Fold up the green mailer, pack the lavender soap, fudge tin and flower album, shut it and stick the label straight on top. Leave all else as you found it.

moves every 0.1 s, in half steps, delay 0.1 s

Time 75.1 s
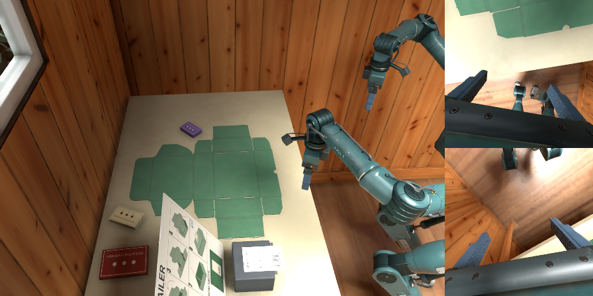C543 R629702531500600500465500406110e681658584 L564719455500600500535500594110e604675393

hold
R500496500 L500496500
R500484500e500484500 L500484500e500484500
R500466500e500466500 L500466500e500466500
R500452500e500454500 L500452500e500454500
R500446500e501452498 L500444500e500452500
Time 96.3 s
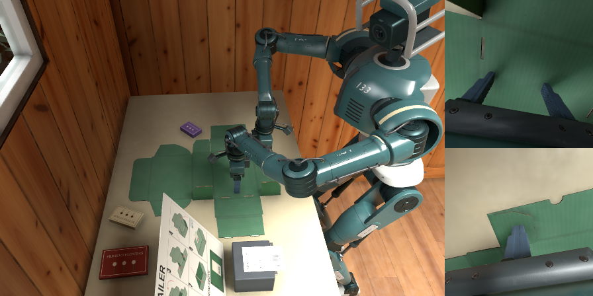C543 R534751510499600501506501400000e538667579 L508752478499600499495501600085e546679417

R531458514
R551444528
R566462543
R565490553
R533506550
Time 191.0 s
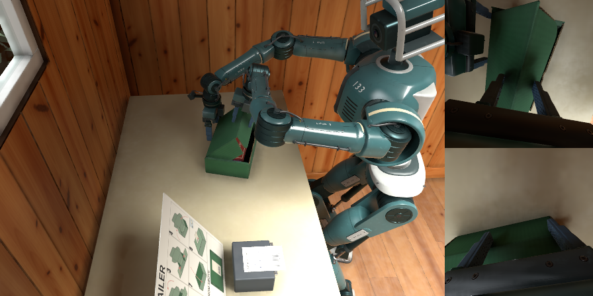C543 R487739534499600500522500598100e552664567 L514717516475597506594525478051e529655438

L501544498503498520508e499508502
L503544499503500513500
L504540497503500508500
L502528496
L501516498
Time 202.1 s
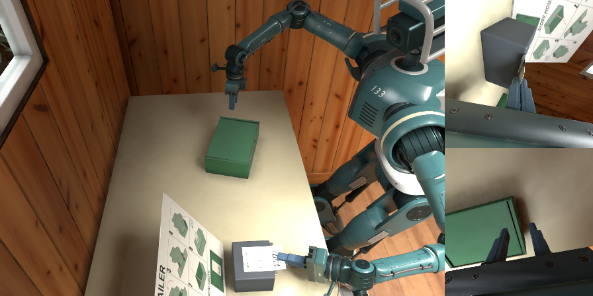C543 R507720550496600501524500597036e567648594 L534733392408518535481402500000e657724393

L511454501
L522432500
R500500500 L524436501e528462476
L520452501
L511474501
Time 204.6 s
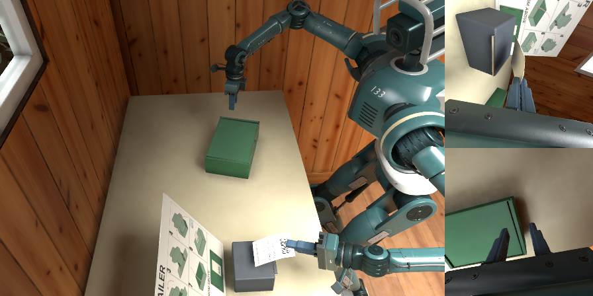C543 R507720549496600501524500597036e567648593 L539718394409520535479402499000e664698375

L482500583500504500500
L478498601499506502500
L477498607499506502500
L479498602500506500500e405456449
L483500595501506498500e398466461
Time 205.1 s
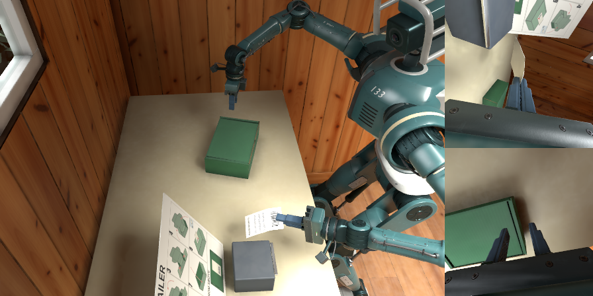C543 R507720549496600501524500597036e567648594 L534718417410519539480402501000e651689365

L485500582500506500500e401476474
L486500567e418490485
L488500554500504500500
L491502552
L490502555501504498500
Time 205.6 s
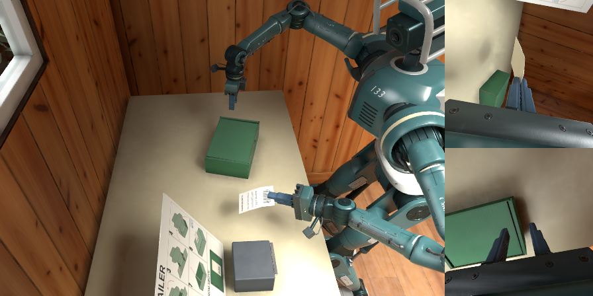C543 R507720549496600501524500597036e567648593 L531718436412519543480402502000e629685359

L485500578500506500500e462582530
L480498600500506500500
L478498613500508500500e422588552
L478500613500508500500e414574557
L479500611500508500500e420570569
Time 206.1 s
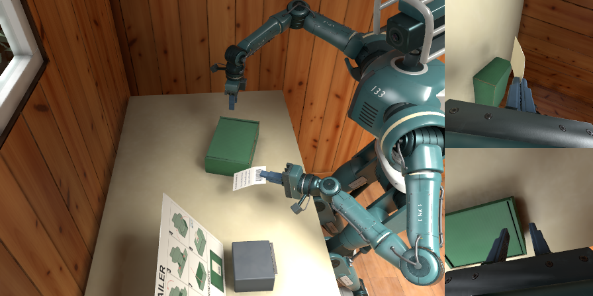C543 R507720549496600501524500597036e567648593 L526718462414519547480402502000e611709371

L479498611500508500500e426568579
L478498610500508500500
L479500611500508500500
L478500608500506500500
L478500608501506498500
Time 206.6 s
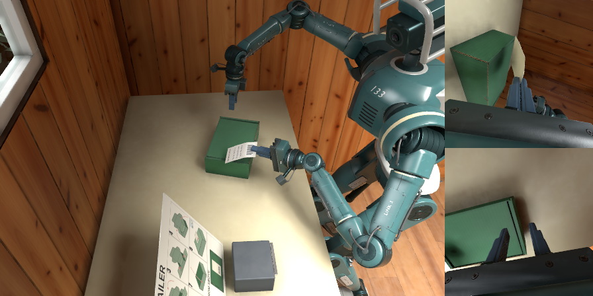C543 R507720549496600501524500597036e567648593 L521718488417519552480402504000e596722389

L478498608501506498500
R499500497 L479498606500506500500
R497504487 L482500596500506500500
R492508471 L484504579500506500500
R482516443 L491520545
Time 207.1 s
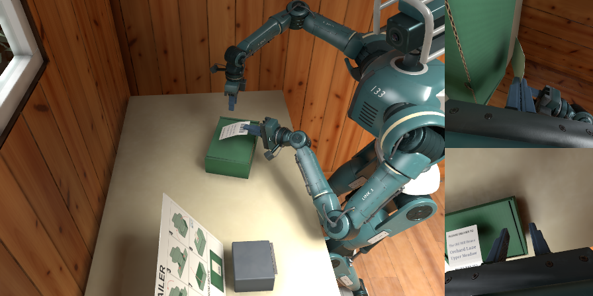C543 R506721547496600501524500597036e566648592 L516718518420519557480402505000e581727417

R475522417500498500500 L499538515
R472524405 L506550496
R472524409 L509548496
R478518433 L509540496
R488512458 L508530497
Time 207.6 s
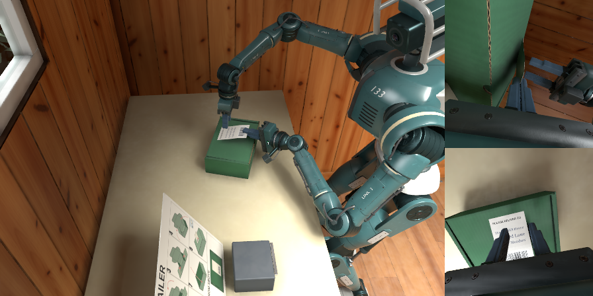C543 R499727526496600501523500597036e555653574 L517729519420519558480402505000e586731419

R494504481 L505516498
hold
R500500500
hold
R500502500
R500514500
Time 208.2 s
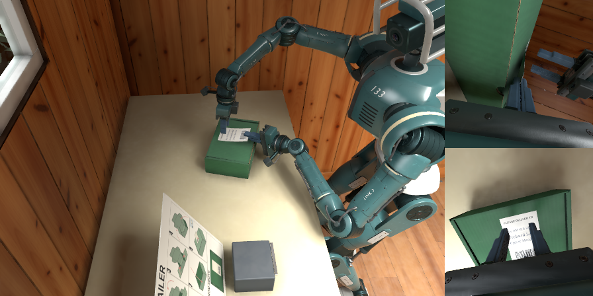C543 R498727523496600501523500597036e555653571 L518731519420519557480402505000e588732418

R501528498
R501534498
R499532497 L500500500500500500515
R501520498 L500492500
L500486500
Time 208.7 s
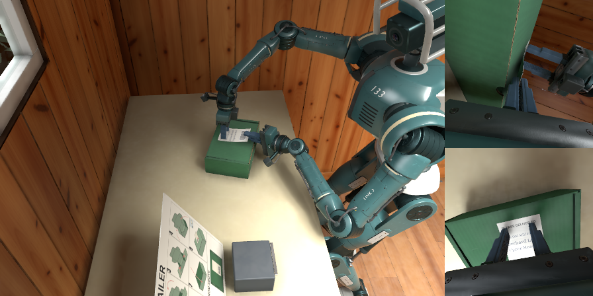C543 R499734523496600501523500597036e554656571 L518731519420519557480402505008e588732418

L500488500
L501494498
L510498494
L524496488
L544494475
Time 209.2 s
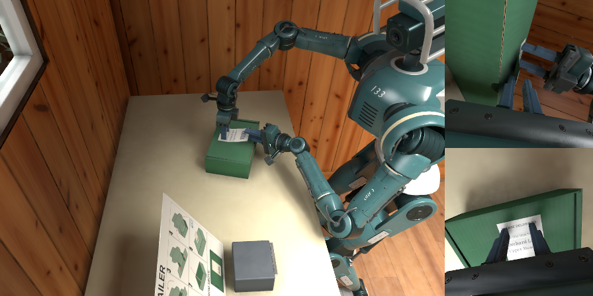C543 R499734523496600501523500597036e554657570 L519729518420519557480402505015e587731418

R500500500 L551490461
R503488499 L536486433
R511476497 L513480408
R536476491e507470513 L500474390
R556494488 L497472384
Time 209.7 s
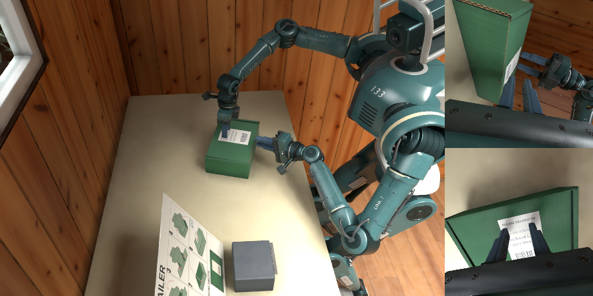C543 R500731522496600501523500597036e554655571 L527725501420519557480402505015e594729403

R543514491 L494470380
R520526497 L495472383e522400387
R505522498 L494474394e514384397
L495478405e523394420
R503486499 L495484430
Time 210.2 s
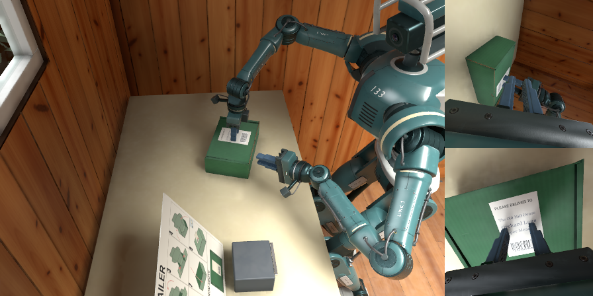C543 R508734520496600501523500597036e555653574 L526717470420519557480402505015e601702370

R513474497 L498490456500500500540
R535478493 L498494481500500500540
R554494487 L498500495500500500540
R543514491 L500500500500500500536
R520526497
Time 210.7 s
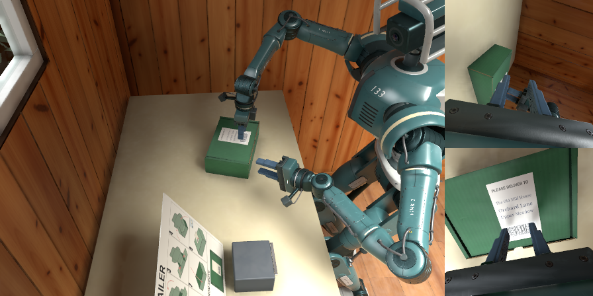C543 R516731518496600500523501597036e557650576 L525716464421519558480402505037e604696366

R504524500
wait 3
R500504500
R500506500
R500508500
hold
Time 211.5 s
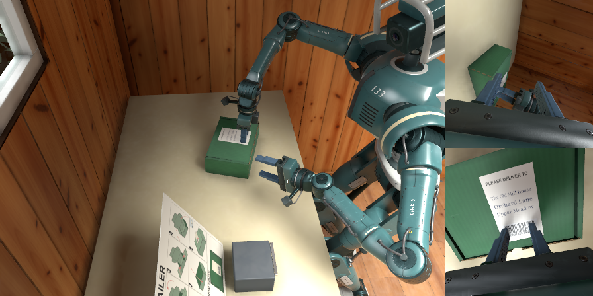C543 R517735518496600501523500597037e557651576 L525715464421519558480402505060e604696366

hold
R497492501
R490480502
R465478507
R446492513
R454514510
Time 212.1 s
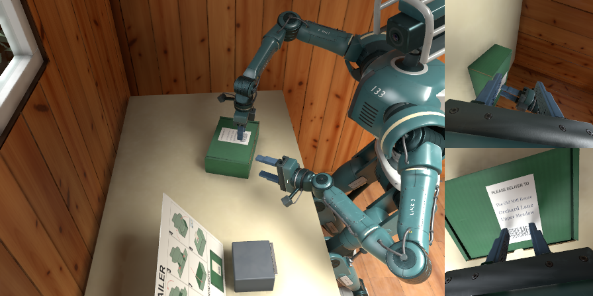C543 R511732520496600501523500597036e556652575 L525715464421519558480402505060e604696366

R479526505
R496520500
R500506500 L500500500
R497494501
R490482502
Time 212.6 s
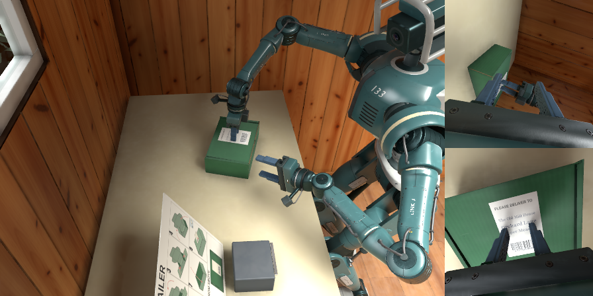C543 R508734521496600501523500597036e555654574 L525716464421519558480402505060e604696366

R465480507
R444492512
R456514511
R480526503
R496518500
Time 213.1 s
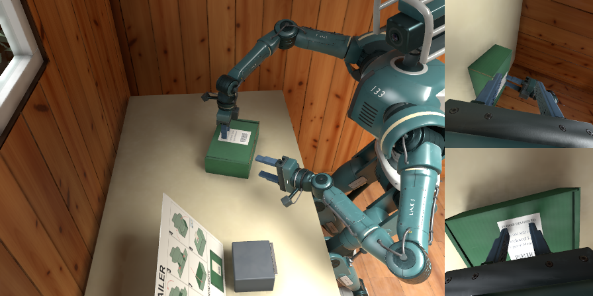C543 R499734523496600501523500597036e554657570 L525716464421519558480402505060e604697366

hold
hold
R500494500
R503476504500500500524
R519448516
R543432535
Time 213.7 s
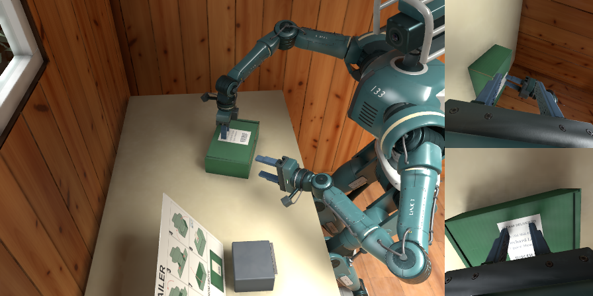C543 R499732523496600501523500597037e554656571 L525716464421519558480402505060e604697366

R567436557e546444582
R586452573
R596462580
R598464581
R593466577
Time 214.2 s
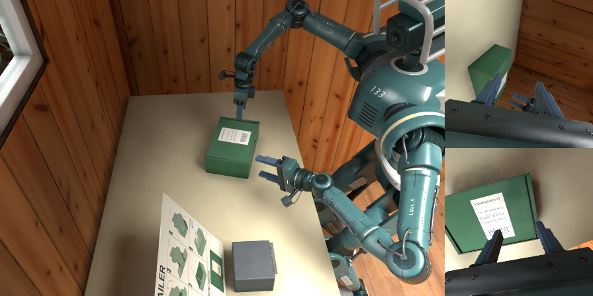C543 R517718537496600500523501597060e567644592 L525716464421519558480402505060e604697366

R582468569
R561478552
R539488533
R519494516
hold
